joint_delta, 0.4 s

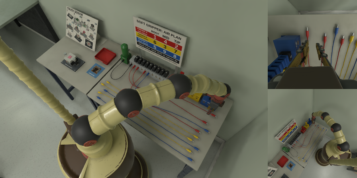R joints 13 65 21 48 0 46 58, 769 -173 921, -1 0 -100, -94 -34 1, 27. Torso joints 467. Base. Camera 109 -364 2135, 24 47 -85, 81 -58 -9

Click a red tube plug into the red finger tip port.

R511554471447498522523500 B500500500
